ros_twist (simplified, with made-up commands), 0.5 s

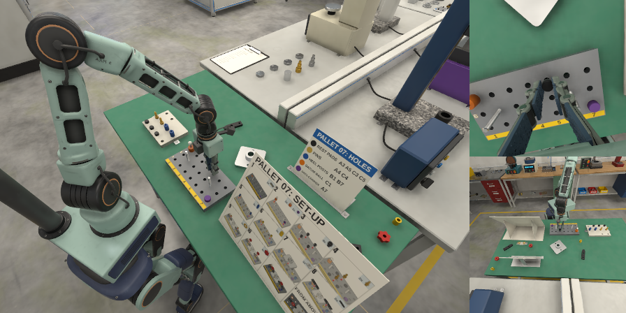R 347 -160 925, 1 0 -100, -41 -91 0, 19. Base. Camera -94 -503 1655, 56 31 -77, 47 -88 -2

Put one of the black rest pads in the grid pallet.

twist: {linear: {x: 0.001, y: 0.005, z: -0.015}, angular: {x: 0.00, y: 0.00, z: 0.00}}
gripper: {position: 0.000}
cmd_vel: {linear: {x: 0.000, y: 0.000}, angular: {z: 0.000}}
